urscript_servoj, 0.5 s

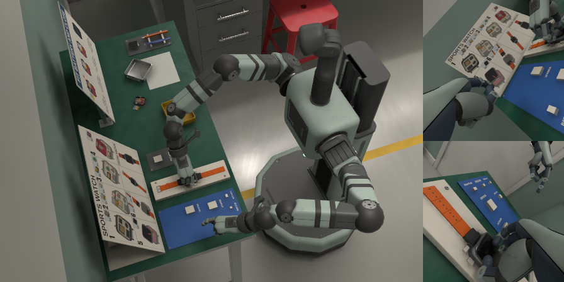R joints 130 -4 8 69 -45 -41 -42, 553 7 29, 2 0 -100, 7 100 0, 12, tips 14 22 90, 15 56 90, 5 37 62, -9 34 55. L joints 156 59 33 112 31 -6 -60, 538 258 100, 28 -12 -95, -86 41 -30, 0, tips 28 -65 79, 24 -92 102, 5 -34 53, -9 -32 49. Torso joints 530. Base. Camera 702 841 1647, -15 -50 -85, -92 38 -6
servoj([2.2636, -0.0733, 0.1465, 1.1994, -0.7844, -0.7170, -0.7256]) # right
rq_move(218) # right
set_thumb([0.014, 0.022, 0.090]) # right
set_index([0.015, 0.056, 0.090]) # right
set_middle([0.005, 0.037, 0.062]) # right
set_ring([-0.009, 0.034, 0.055]) # right
servoj([2.7282, 1.0297, 0.5752, 1.9503, 0.5423, -0.1105, -1.0543]) # left
rq_move(255) # left
set_thumb([0.028, -0.065, 0.079]) # left
set_index([0.024, -0.092, 0.102]) # left
set_middle([0.005, -0.034, 0.053]) # left
set_ring([-0.009, -0.032, 0.049]) # left
set_torso([0.530])
set_base([0.000, 0.000, 0.0000])

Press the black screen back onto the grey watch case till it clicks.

servoj([2.2956, -0.0601, 0.1696, 1.1881, -0.7891, -0.7711, -0.6874]) # right
rq_move(160) # right
set_thumb([0.015, 0.008, 0.092]) # right
set_index([0.011, 0.072, 0.094]) # right
servoj([2.7397, 1.0340, 0.5755, 1.9570, 0.5499, -0.1109, -1.0524]) # left
set_thumb([0.028, -0.065, 0.080]) # left
set_ring([-0.009, -0.032, 0.050]) # left
set_base([0.000, 0.000, 0.0001])
